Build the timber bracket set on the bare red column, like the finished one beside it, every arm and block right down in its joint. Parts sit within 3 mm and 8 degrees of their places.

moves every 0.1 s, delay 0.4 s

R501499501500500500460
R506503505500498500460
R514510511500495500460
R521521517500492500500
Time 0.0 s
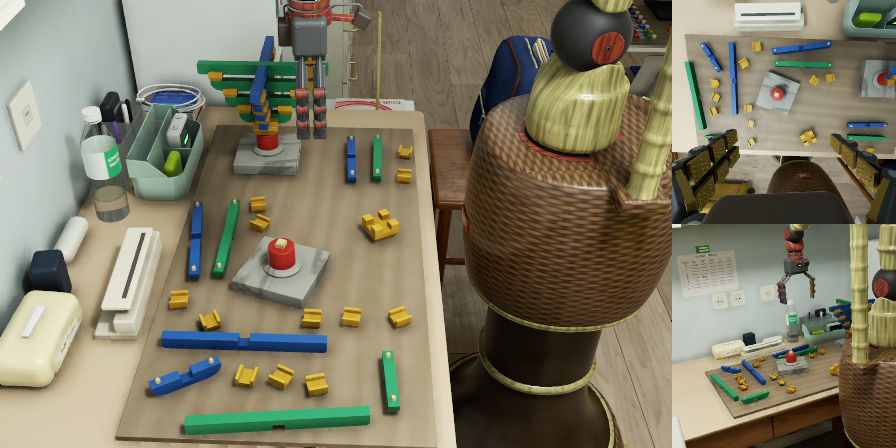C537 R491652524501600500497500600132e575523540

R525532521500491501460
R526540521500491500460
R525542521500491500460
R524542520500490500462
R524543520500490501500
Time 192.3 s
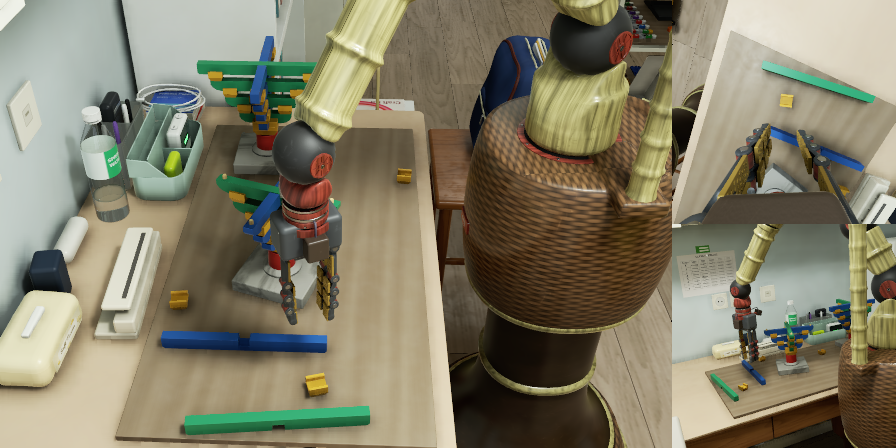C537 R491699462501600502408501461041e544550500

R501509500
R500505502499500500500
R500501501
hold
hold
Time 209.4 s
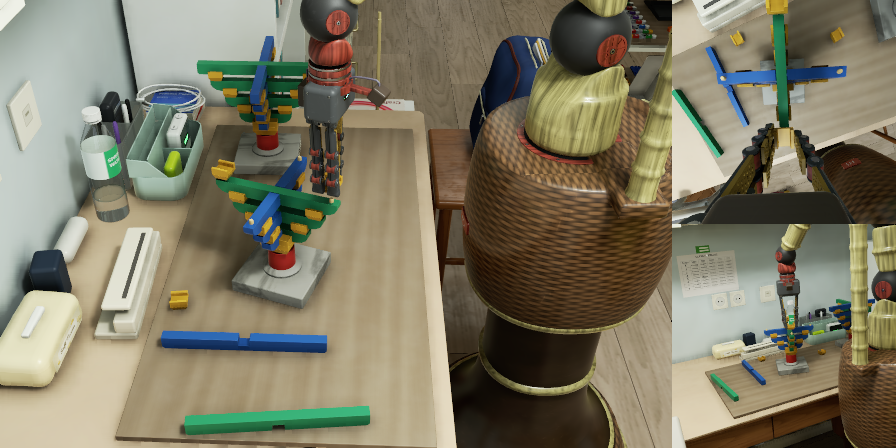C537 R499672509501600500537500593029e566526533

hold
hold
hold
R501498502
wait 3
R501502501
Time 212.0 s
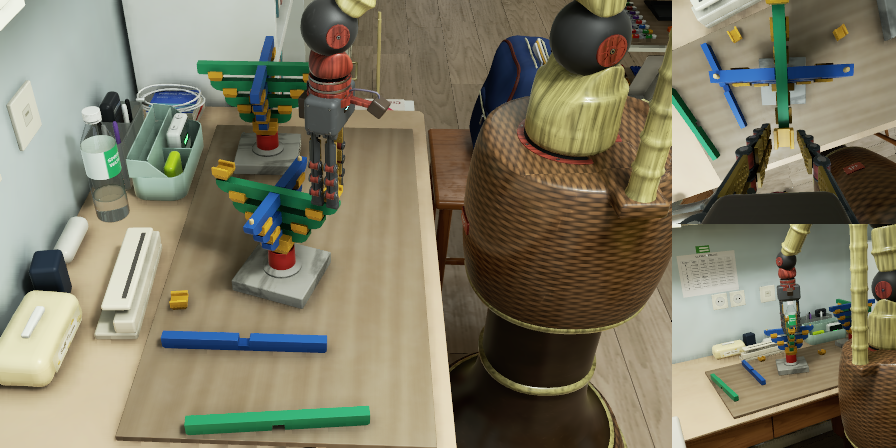C537 R499677509501600500536499593041e563528532

R464482496500493500500
R452491494501491500500
R445499493501490500500
R446504493500490501500
R448508493499490501500
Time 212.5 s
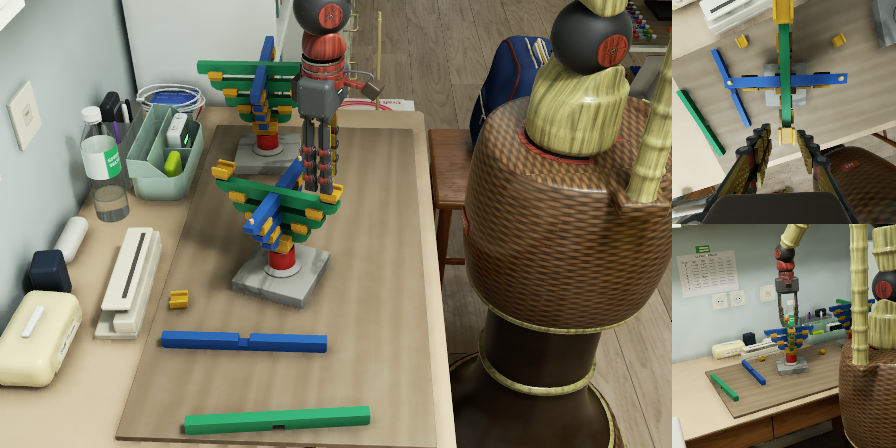C537 R495668508501600499534500594041e566526533

R450512494500490501500
R451518494500490502500
R453523493500490502500
R456529494499491502500
R460534495499492501500
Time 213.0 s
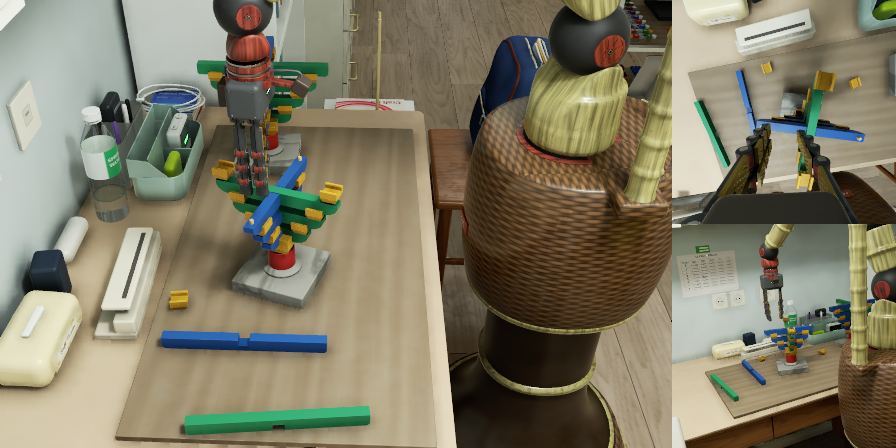C537 R467668504502600500517500599041e547535529

R466540496500494501500
R472544496500495502500
R480549497500496502500
R486550498499497502500
R493546500
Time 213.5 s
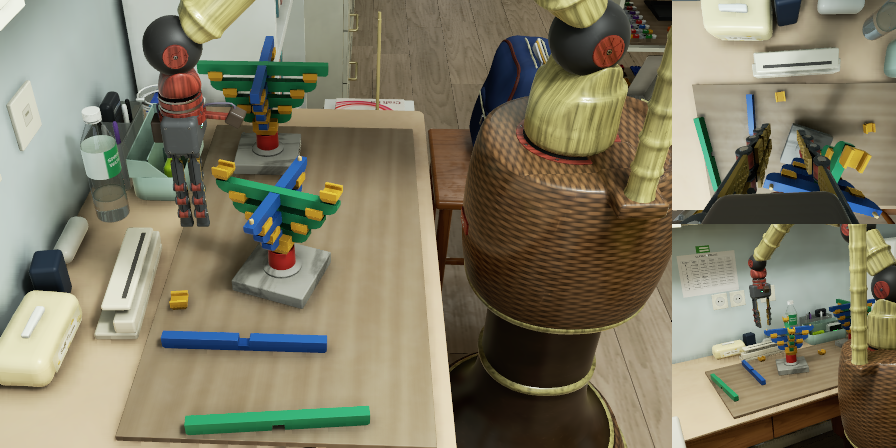C537 R445680501502600500501500600041e526554524

R497538500
R500527500500499501500
R502518500
R502510501500500501500
R502505501
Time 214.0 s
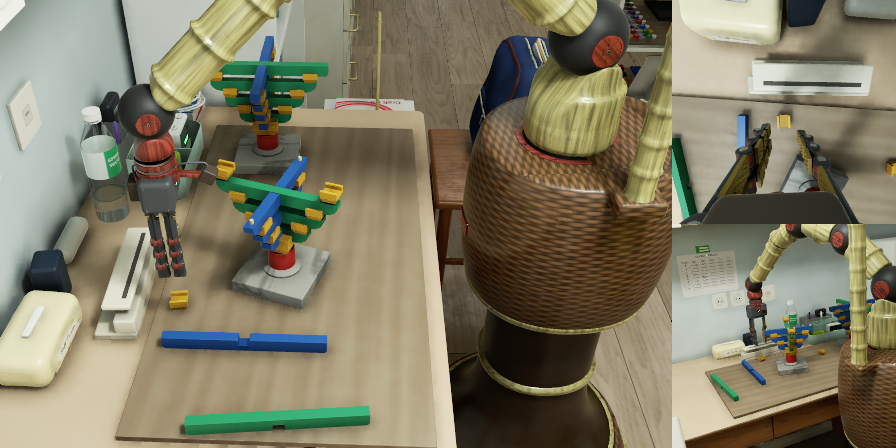C537 R432708498502600500493500600041e512574521

R501501501
hold
hold
hold
R502506501
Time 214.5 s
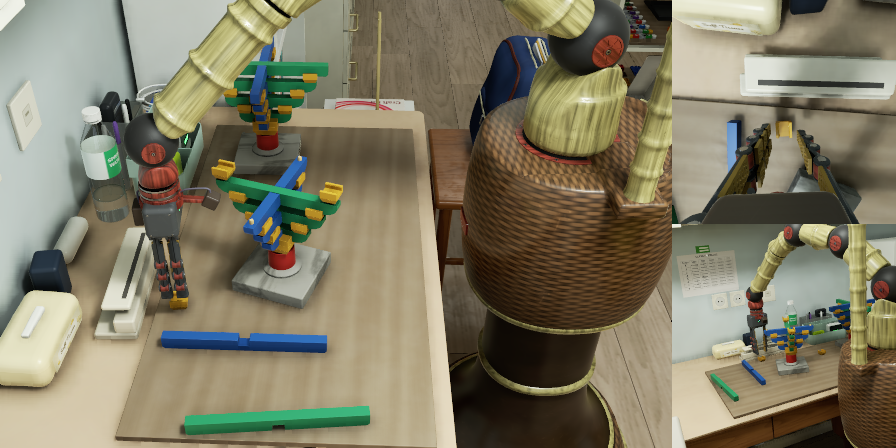C537 R432718498501600501492500600041e509580520

R502513500
R502519500
R500517500
R501513501
R501506501
hold
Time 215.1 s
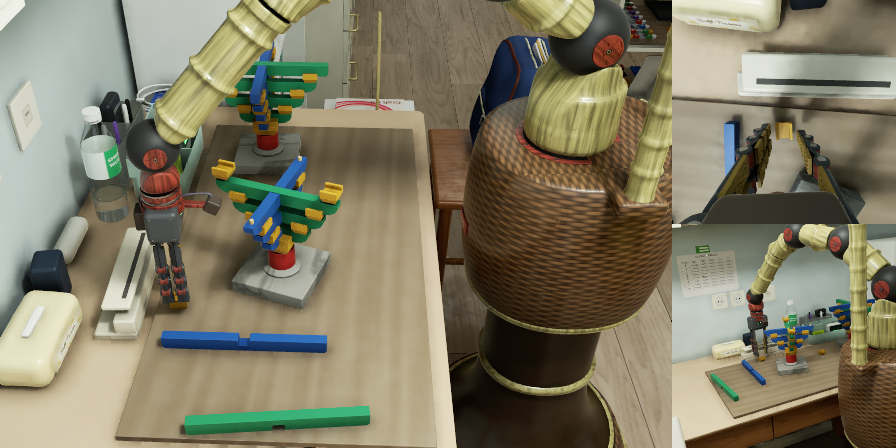C537 R432721498501600501492500600041e508583520

hold
hold
hold
R501498501500500500460
hold
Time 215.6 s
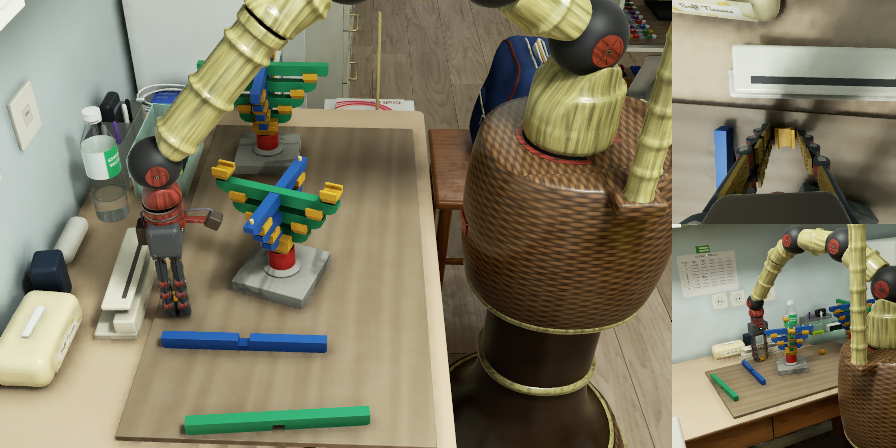C537 R432728498501600500492500600041e507587519

R501498501
hold
hold
hold
hold
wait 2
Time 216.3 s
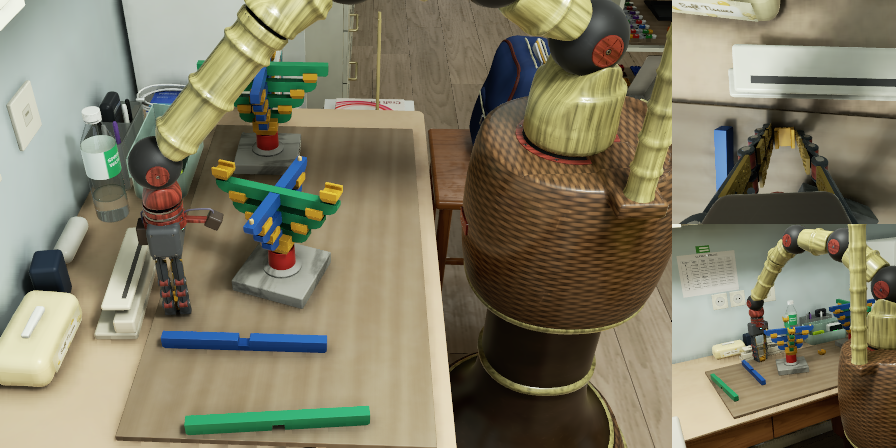C537 R432727498501600501492500600034e507587519

hold
R501494501
R501487501
R501475501
R501465501
R501456501
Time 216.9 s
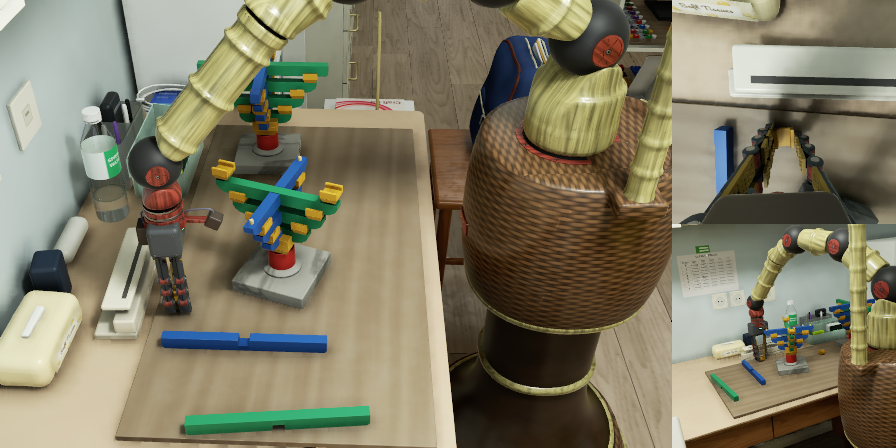C537 R432727498501600501492500600029e507587519

R502450501
R501446501
R502445502
R504446504500498500500
R508446507500495500500
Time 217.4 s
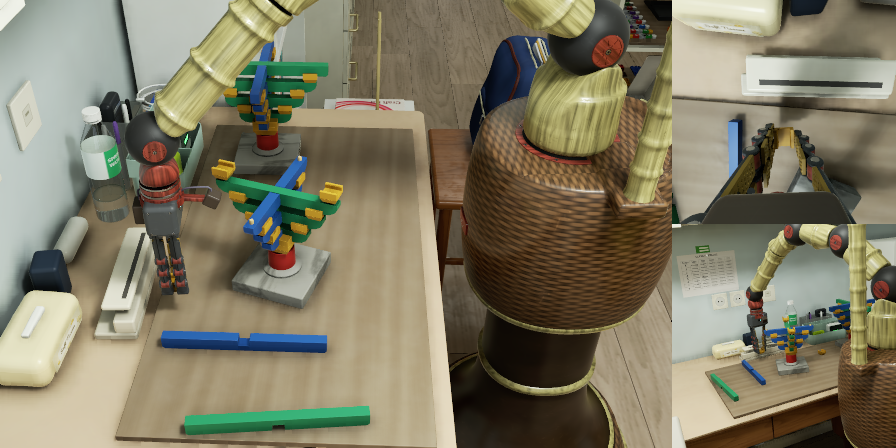C537 R432714498500600500492500600029e511578520

R514448512500492499500
R519451516500489499500
R525458520500486499500
R528465522500484499500
R530472524500483499500
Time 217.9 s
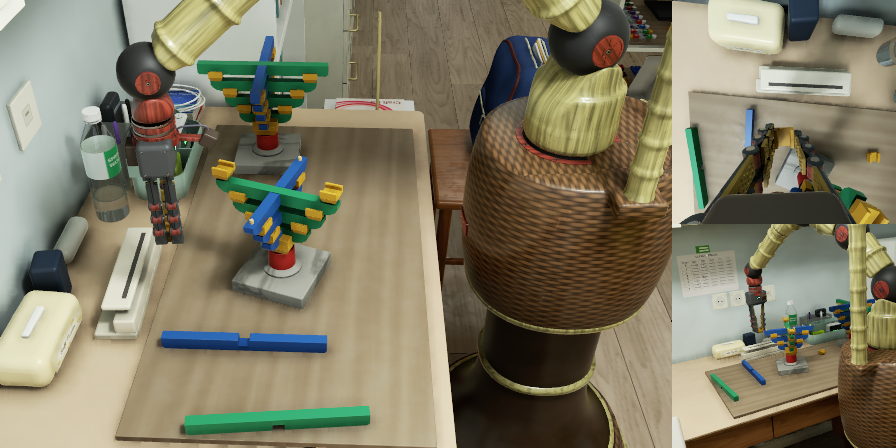C537 R433687499500600500489500599029e520560523

R530478524500482499500
R530485524500482499500
R530489525500482500500
R530492525500482500500
R531493524501482499500
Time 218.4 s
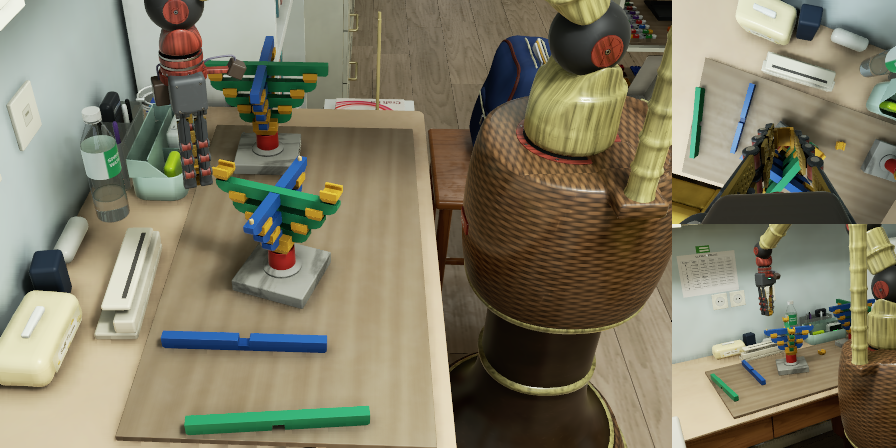C537 R446666509500600500464500593029e535544530

R530496524501482499500
R530499524501482500500
R530501525500482500500
R530503525500482499500
R529505523500483499500e510493508
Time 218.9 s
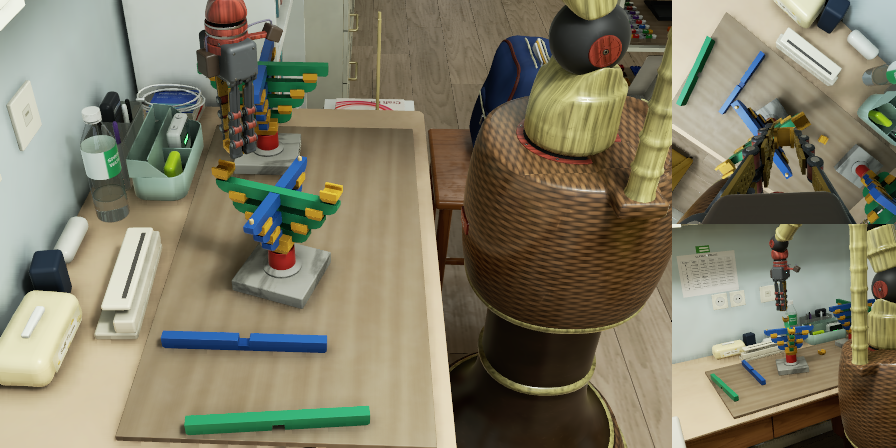C537 R461661522500600499436501577029e548534537

R527507521501484500500
R524509519501486500500
R521512517500489499500
R513513512500492500500
R507515506
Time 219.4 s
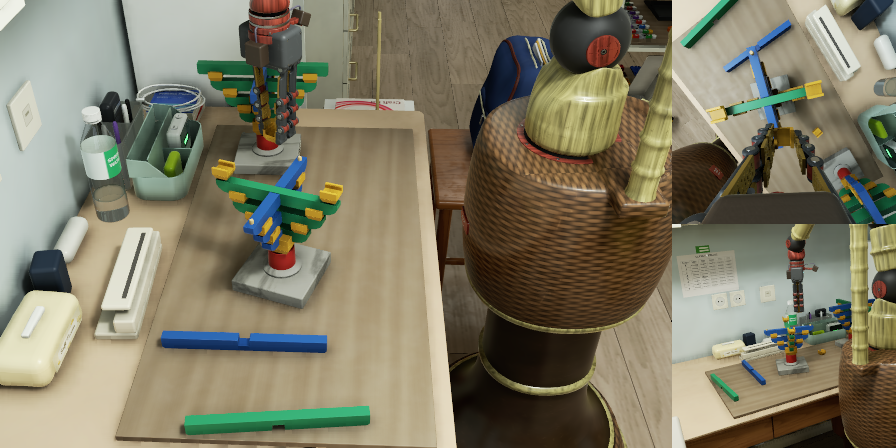C537 R475662533501600499416501554029e559528542

R502515502
R501511500
R501507500
R502504501
hold
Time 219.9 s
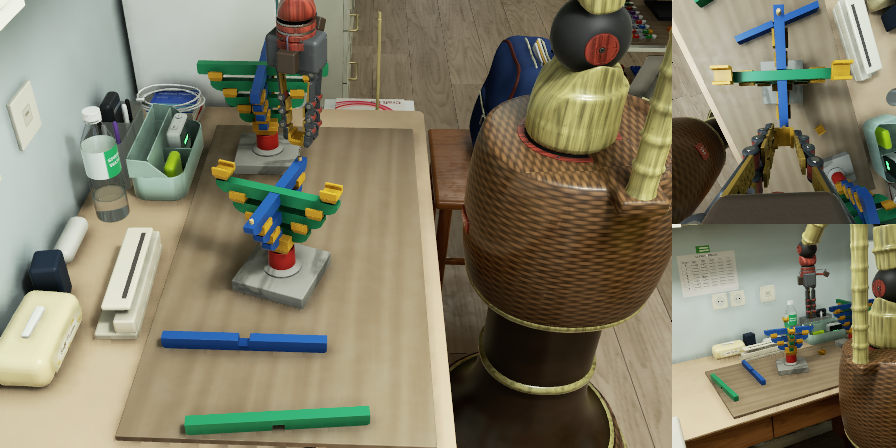C537 R485670541501600499407501535029e560528544

hold
hold
R500502500500500499500
R499504500
R499505501
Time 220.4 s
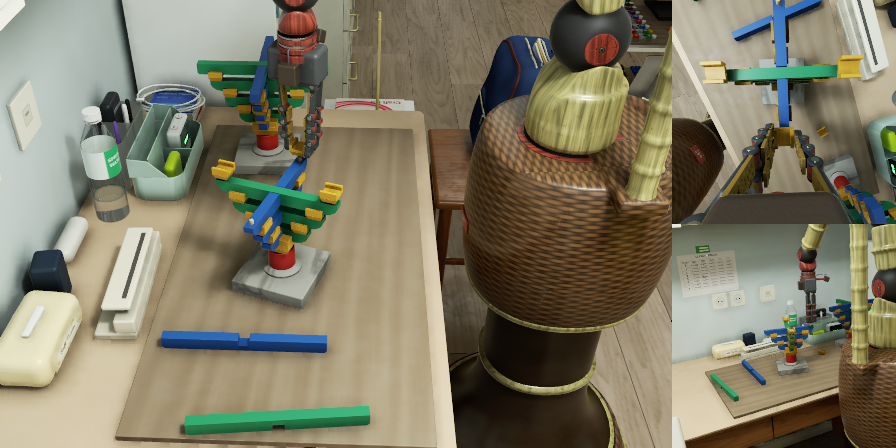C537 R485674541501600499407501536029e558529544

R500503501
R502502501
hold
hold
hold
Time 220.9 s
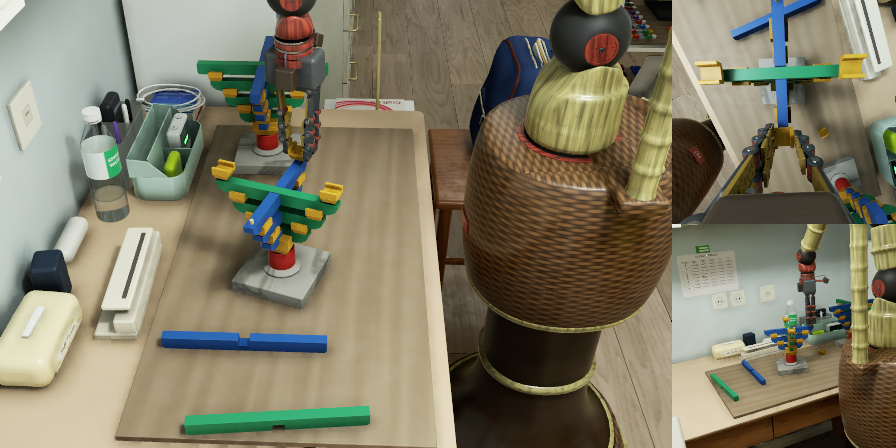C537 R484676541502600500407502536029e556531544

R501498501500500500512
hold
hold
hold
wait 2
R501495501
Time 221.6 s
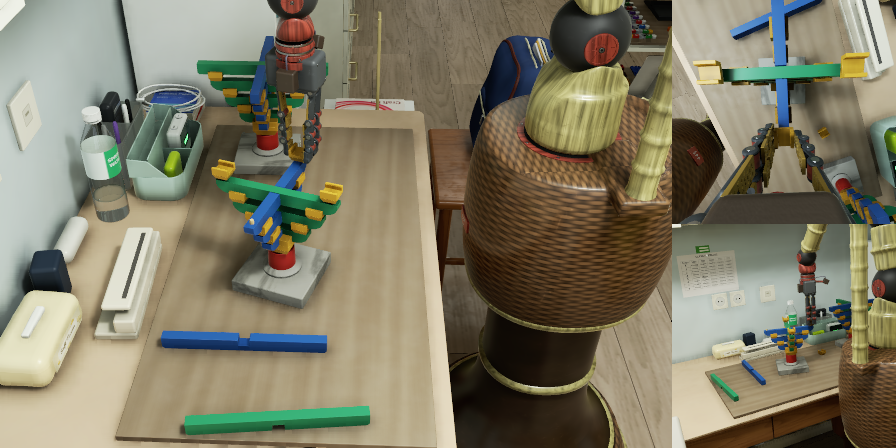C537 R485677541502600500407502536030e555531544

R501488501
R499480503500502500500
R496475506500506501500
R492477511500511501500
R489483516500515501500
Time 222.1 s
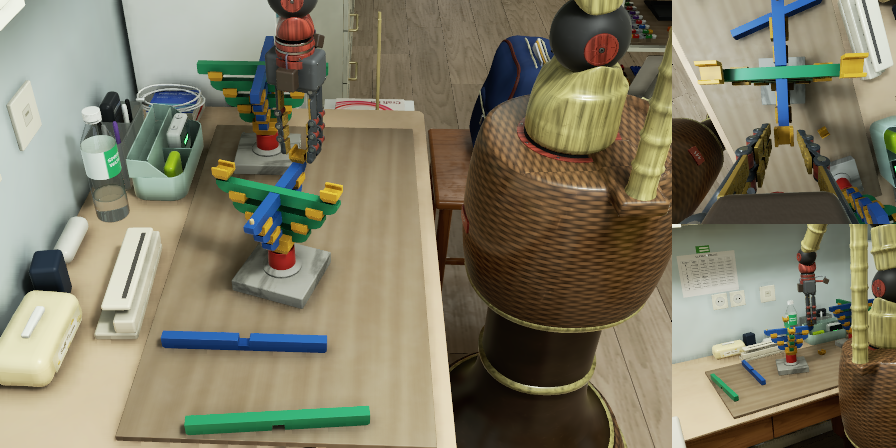C537 R485676541502600500407502536041e556531544

R486490519501518501500
R485495520501519501500
R486498519501519501500
R486501519501519501500
R486504519502519502500
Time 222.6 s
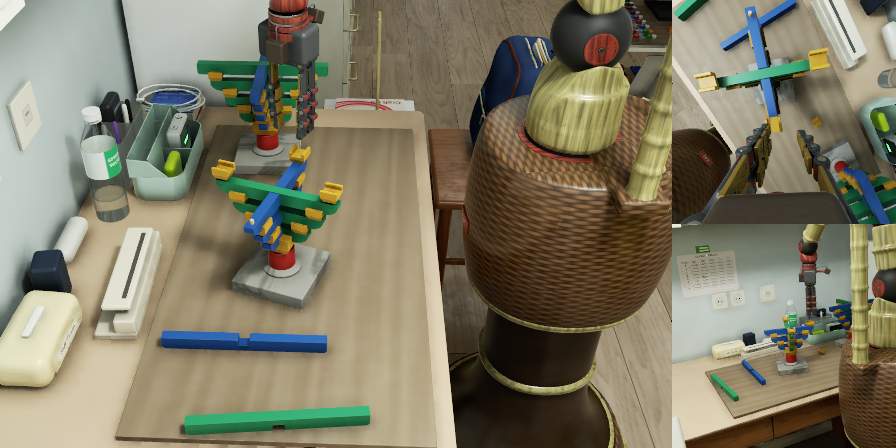C537 R481666545500600500413501549041e560528546

R486508520502520502500
R486511519502520502500
R486516519502519501500
R486523519502519501500
R486531518501519501500
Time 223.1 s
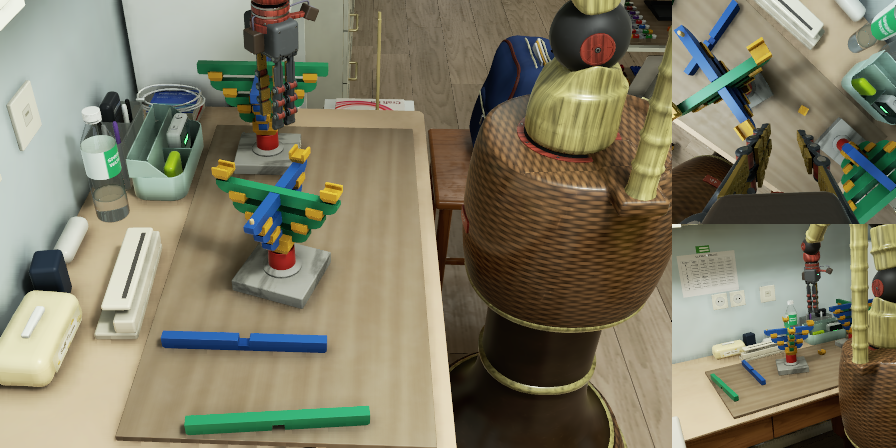C537 R472667556499600502438497578041e555530549

R487540517501517501500
R489548515502514501500
R492553510502511501500
R496555506501507501500
R499551503501503501500
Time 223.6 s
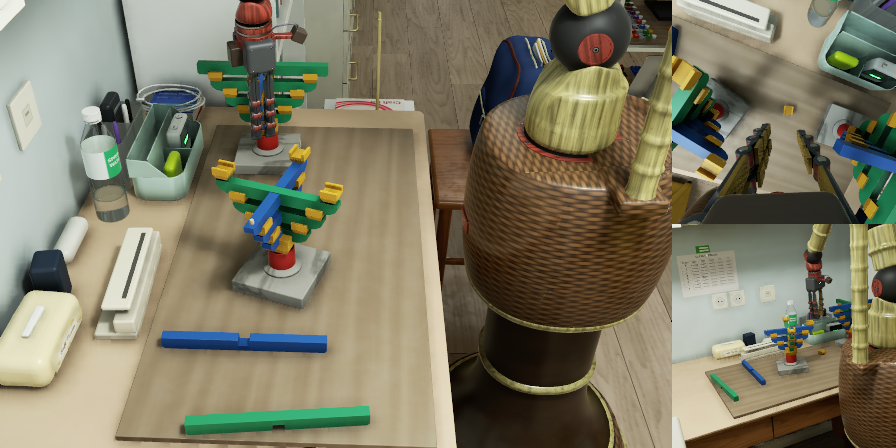C537 R465678564499600505466495594041e543538553

R501544501
R502533499500500501500
R501523499
R501513499
R501508499
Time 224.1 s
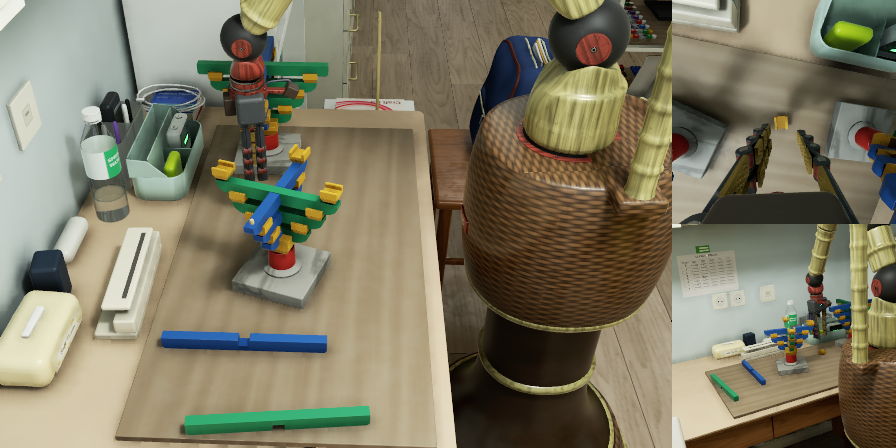C537 R460708569500600508484492598041e527554556

R500502500
R501500500
hold
hold
hold
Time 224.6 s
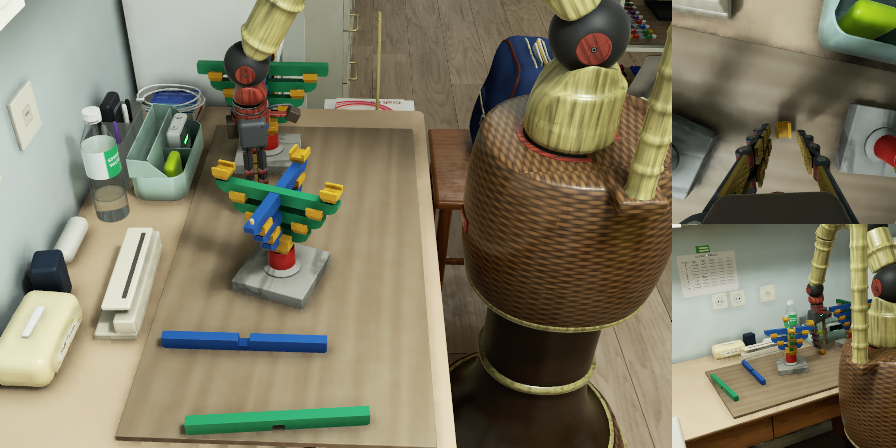C537 R461718569500600508484492598041e521562557

hold
R501498499
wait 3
R501506500500500501500
R501513501
R501518501
R500517501
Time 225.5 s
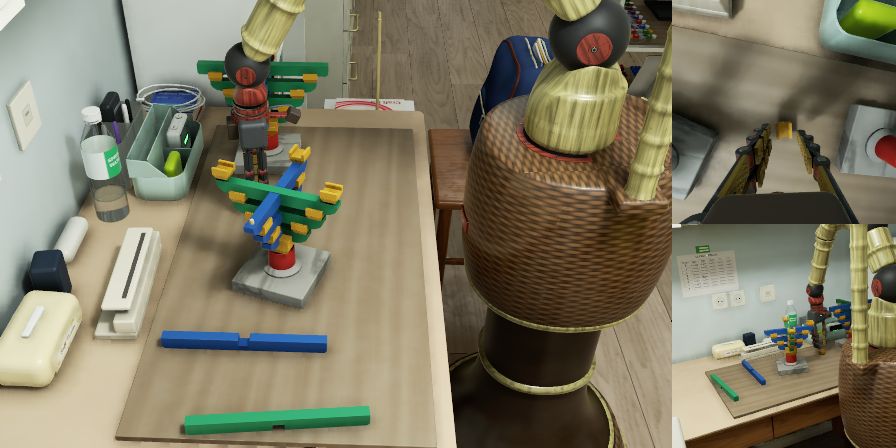C537 R461718569500600508484492598041e521562557

R502512500
R502506500
hold
R501499500
hold
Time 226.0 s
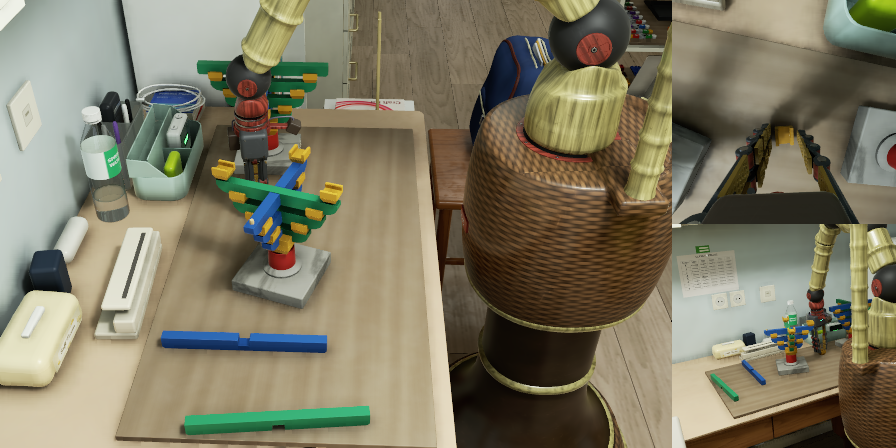C537 R460725569499600508484492598041e518567557

hold
R501498500501500500460
hold
hold
hold
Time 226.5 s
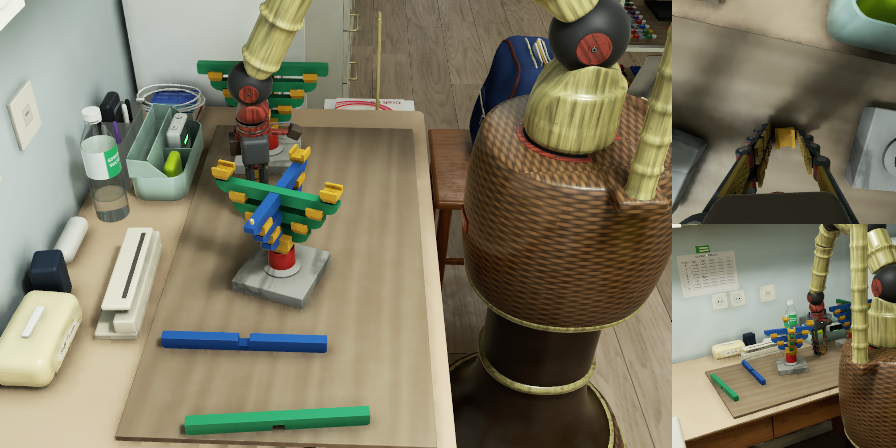C537 R461727569499600508484492598041e517569557

hold
hold
hold
hold
R501494500
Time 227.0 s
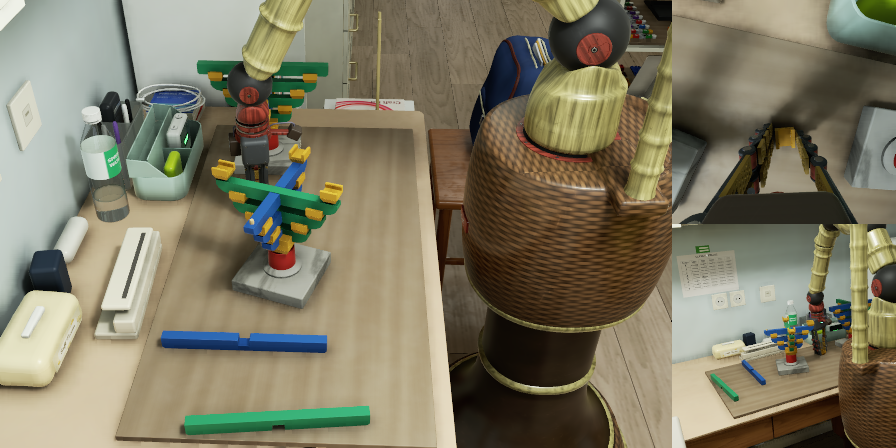C537 R461727569499600509484491598032e517569557

R501487500
R501476500
R501467500499500500500
R501457500
R501450499
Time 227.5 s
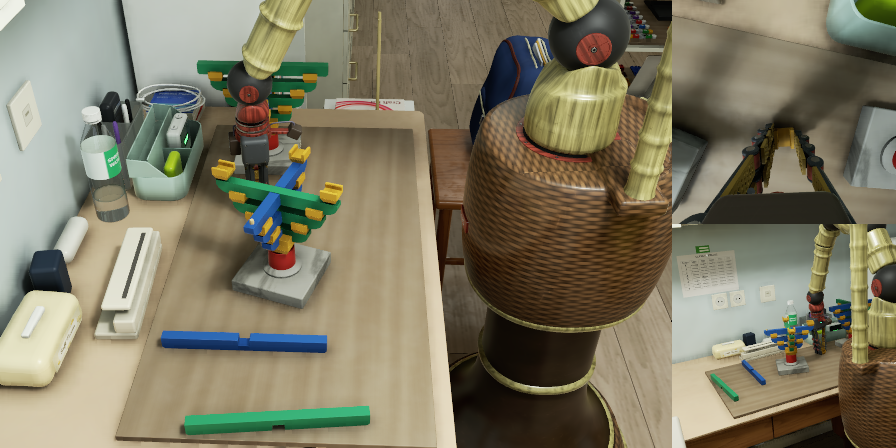C537 R461726569499600509484491598029e518568557

R501446496500499499500
R501446492500497499500
R502448486500494499500
R502450479499492499500
R504454472499489499500
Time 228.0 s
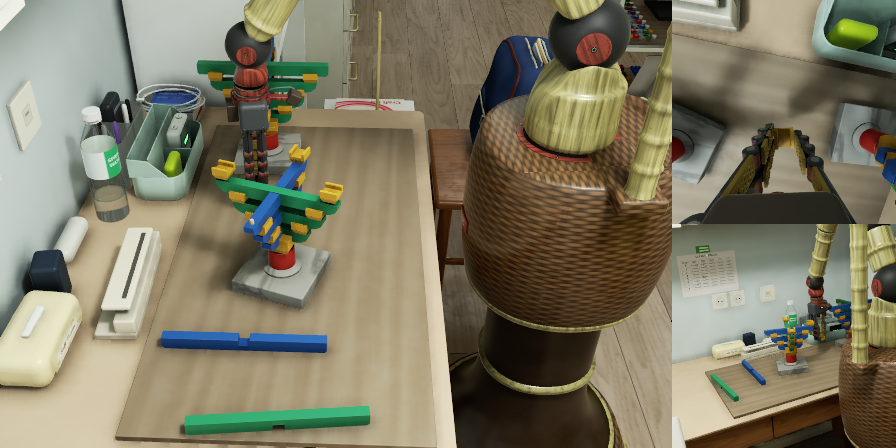C537 R461706569498600508483492598029e526556556

R504457467499487499500
R504462462499485499500
R504467458498484499500
R504472456498483499500
R504476455498482499500
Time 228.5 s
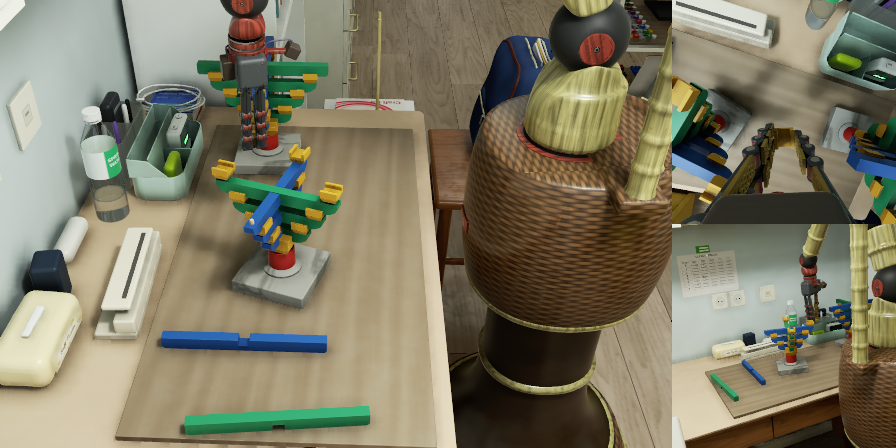C537 R462680558498600507469493595029e540541550

R504481455498481499500
R504484455498482499500
R505488456498482498500
R505491456498482498500
R505495456498482498500
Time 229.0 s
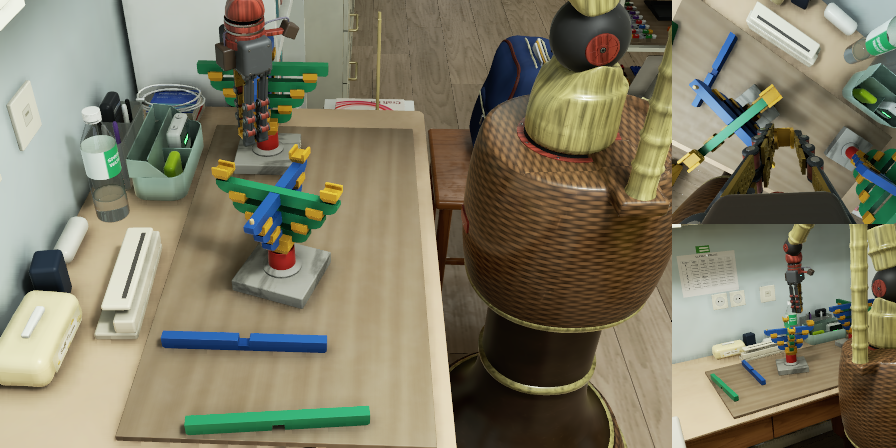C537 R464665536498600504442495581029e549533542

R504497456498482499500
R504501458498483499500
R505506461498484499500
R504512467499486499500
R503516475499490499500
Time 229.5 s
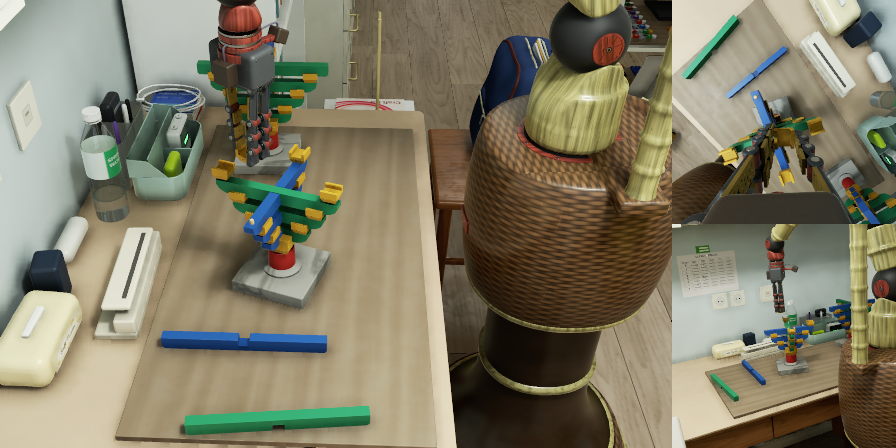C537 R466661512500600502419499558029e551532533

R502518485499494500500
R502518495499497500500
R502514501
R502511502
R501507501
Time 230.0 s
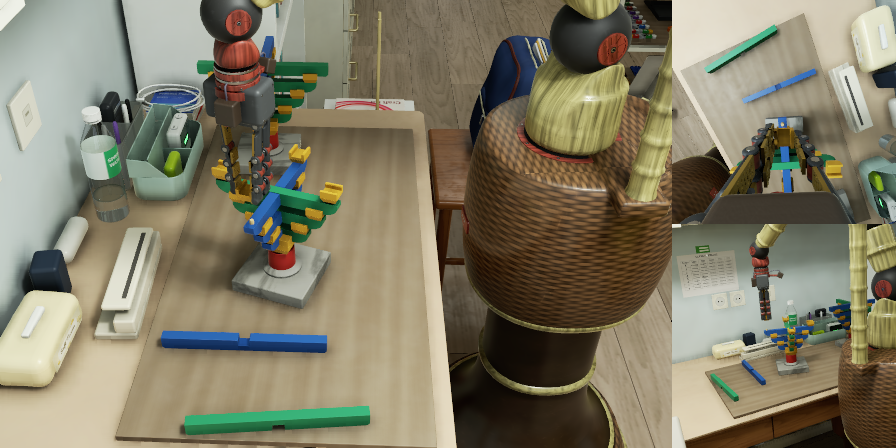C537 R467667494502600501407502537029e547536525

R501504501
R501501501
hold
hold
hold
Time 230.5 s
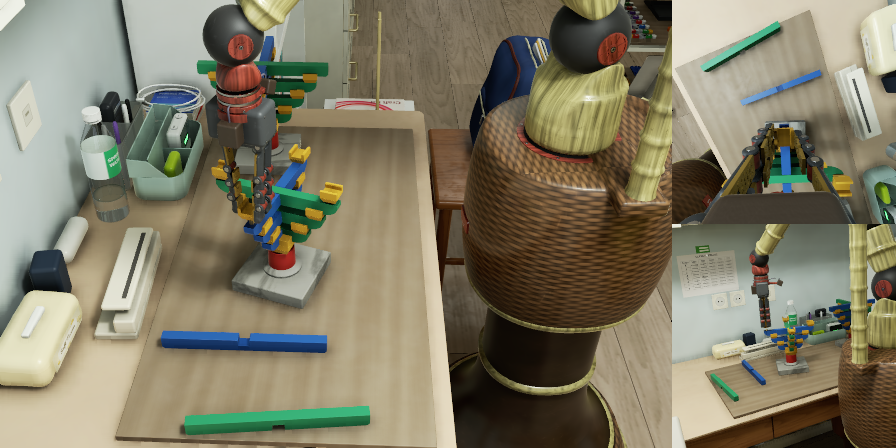C537 R467674493502600500406502535029e544539523

hold
hold
R501498502
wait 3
R501500502500500501500
R501502502
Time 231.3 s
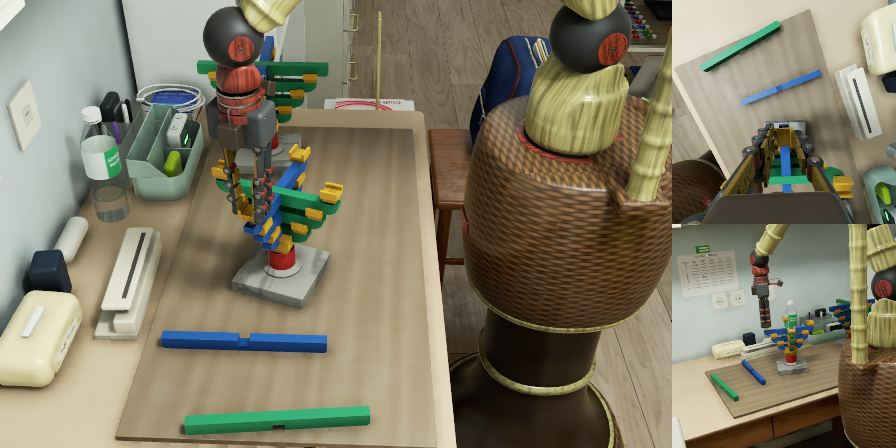C537 R467674494502600500407502535029e544540523

R502503502
R501503501
R501502501
hold
hold
R502500502500500501512
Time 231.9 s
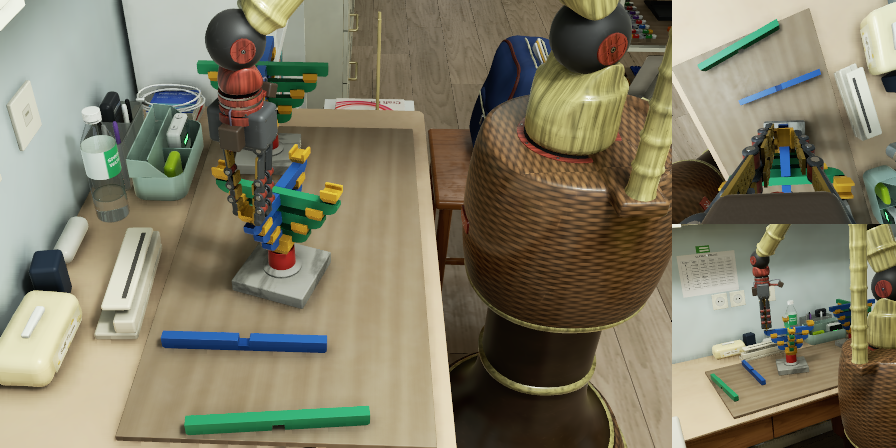C537 R467675494501600500406501535029e544540523

hold
hold
hold
hold
hold
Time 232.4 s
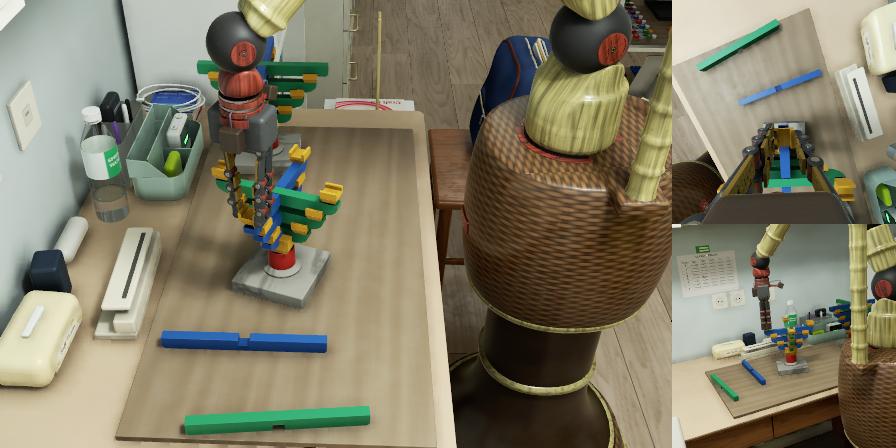C537 R467676494500600500407500535029e543540523

R501496500
R501489500
R500481500500501499500
R500476498500504499500
R500476496500508500500
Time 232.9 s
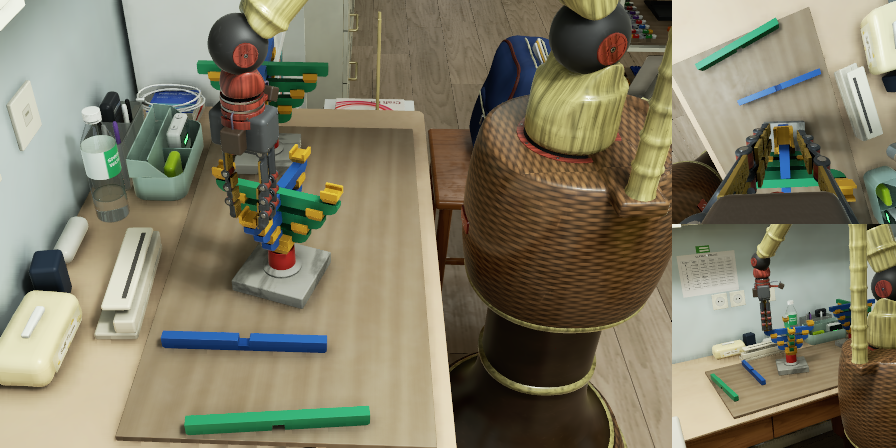C537 R467677494500600500407500535041e543540523

R500480494500513500500
R499486492500516500500
R499491491500517500500
R499493491500518500500
R499495491499518500500
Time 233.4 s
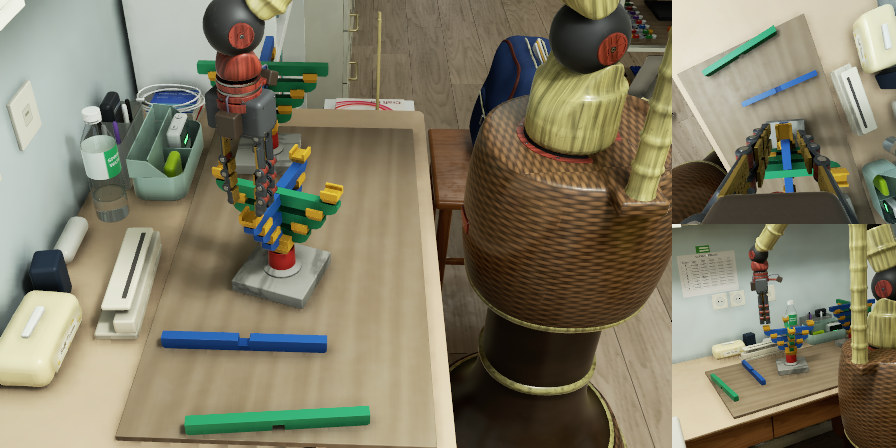C537 R467670493501600500408501539041e547537524

R499496491499517500500
R499497491500517500500
R499498491500518500500
R499500491500518500500
R499502491499517500500
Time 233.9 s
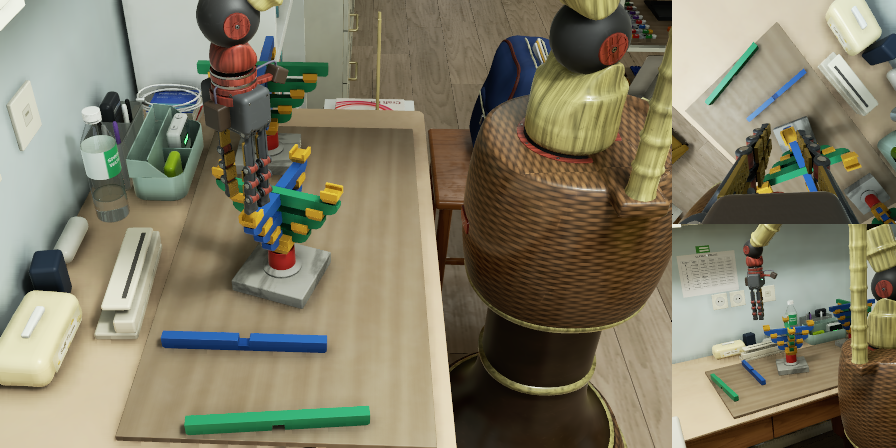C537 R466664488501600500424500565041e547537522

R499503491499517500500
R499505491500518501500
R499507491500518501500
R499511491500517500500
R499515491499517500500
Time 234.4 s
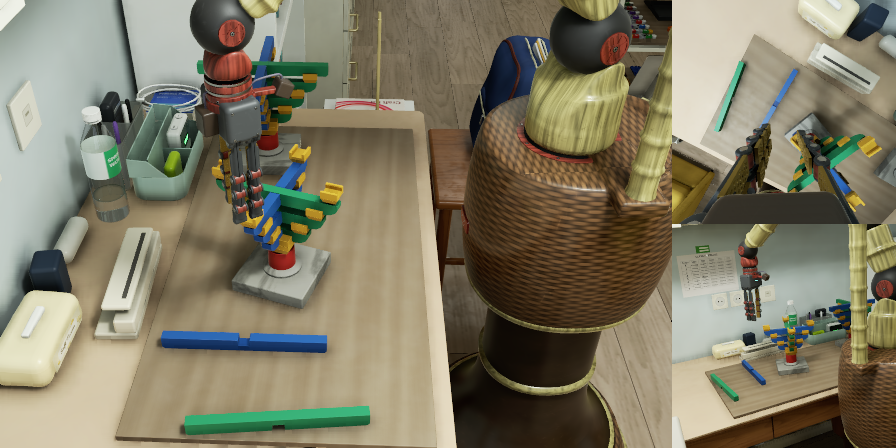C537 R465665482501600500451500587041e546539519

R499521491499517500500
R499529492500517500500
R500539493500515500500
R500546495500510501500
R500550498500505501500
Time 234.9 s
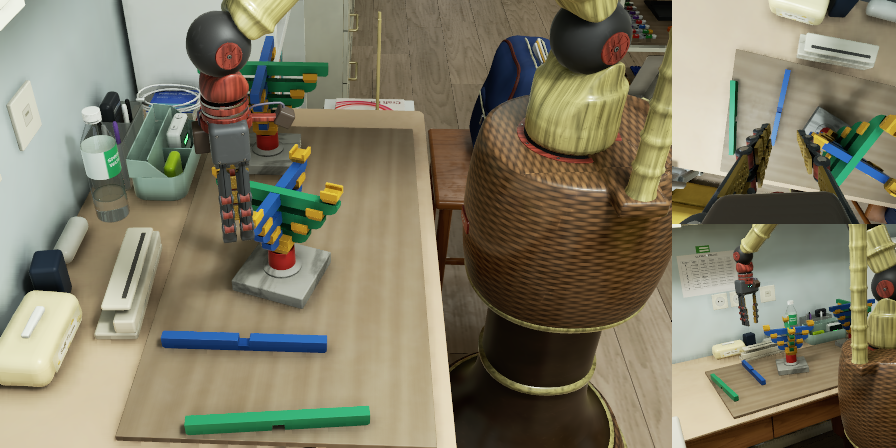C537 R464671477501600500482500598041e542542516

R501550500
R501550502
R501544502
R501537501
R501527501
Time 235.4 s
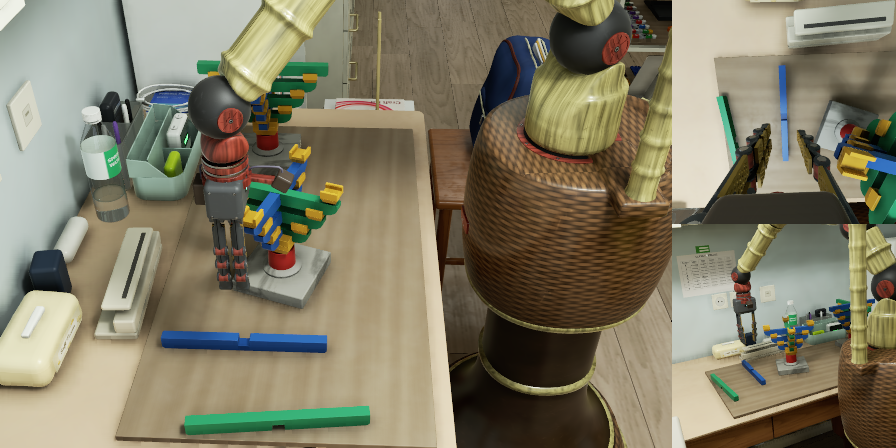C537 R463692473501600501504499600041e534554509

R501518501
R501509501
R502504501
R501501501
hold
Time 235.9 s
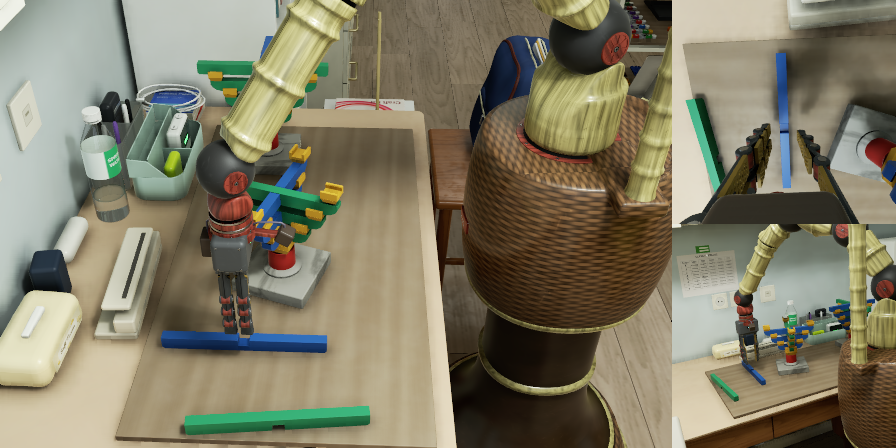C537 R463715473501600501504499600041e526567505

hold
hold
R502505501500501500488
R502513501
R502520501
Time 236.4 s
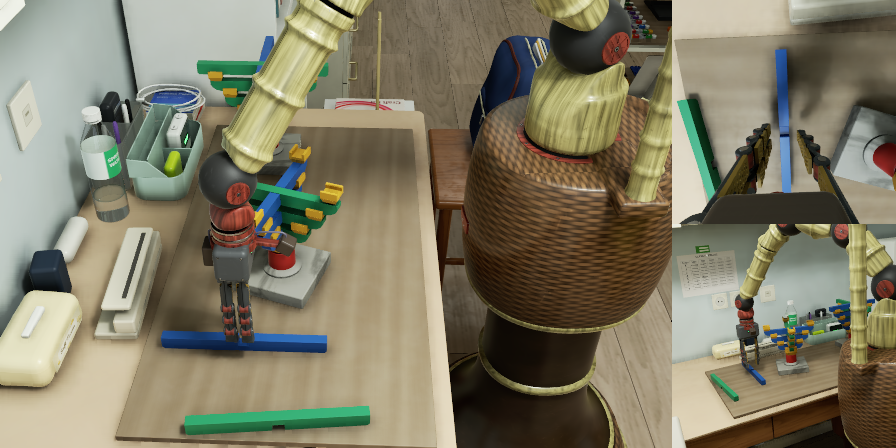C537 R463718473500600501504499600041e524569505

R501519501
R501514501
R500506501
hold
hold
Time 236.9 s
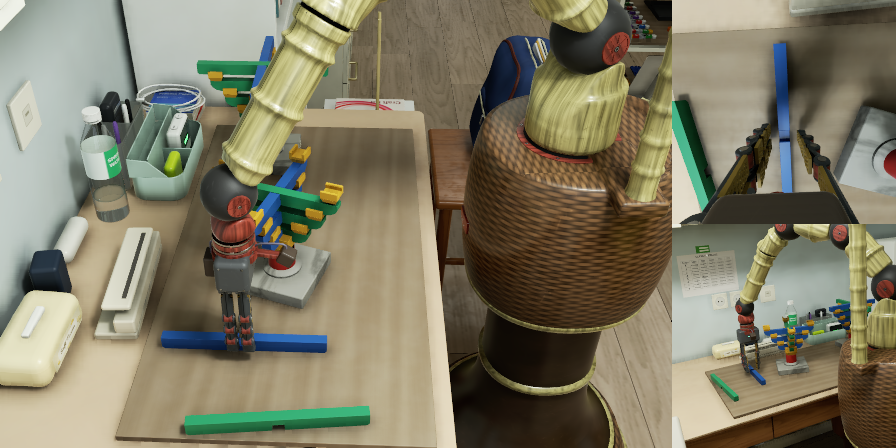C537 R463725473501600501505499600041e523573504

hold
hold
R501498501500500500471
hold
hold
hold
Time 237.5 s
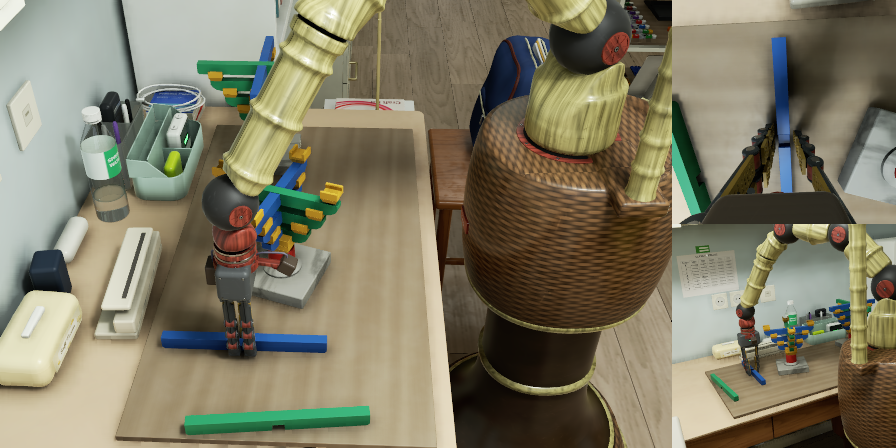C537 R463728474500600501505499600029e521576503

hold
hold
hold
hold
R501497501
R501491501
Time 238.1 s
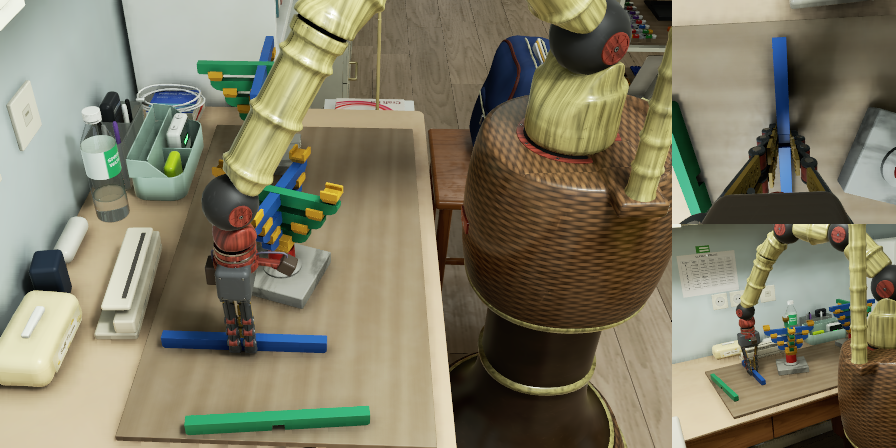C537 R463728474500600501505499600018e521576503

R501482501
R501469500
R501459500
R501451501
R501446501
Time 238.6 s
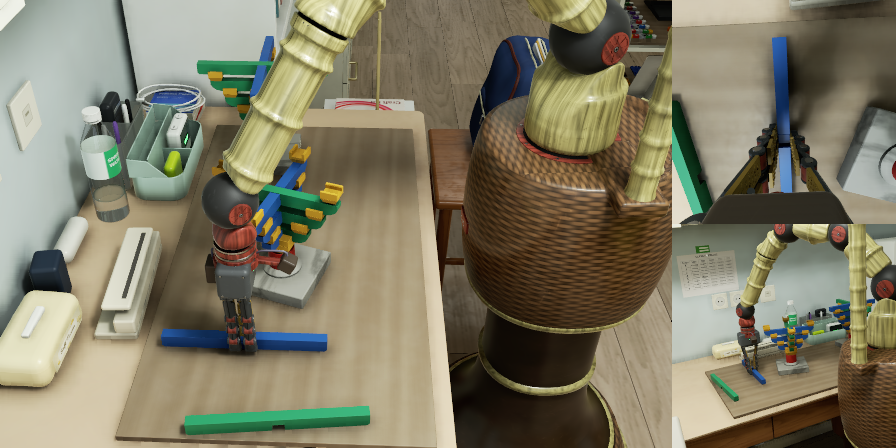C537 R463726474500600501505499600017e522575503

R500443501
R500442501
R501442502
R502442503500498499500
R503443508500494499500
